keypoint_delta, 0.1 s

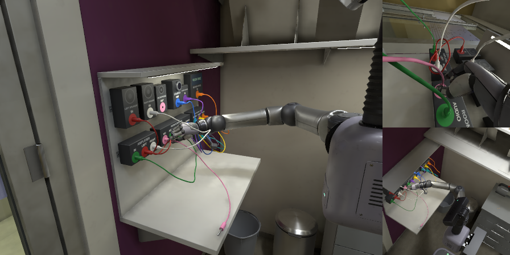R -88 314 853, -84 53 8, -43 -58 -69, 6, tips 13 26 104, 13 53 105, 5 37 61, -8 34 53. Base. Camera 534, -1 30 96, 100 4 0

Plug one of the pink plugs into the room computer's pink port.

R500500500504505504498496495t499496500i499504500m500500501r500500502 B500500500
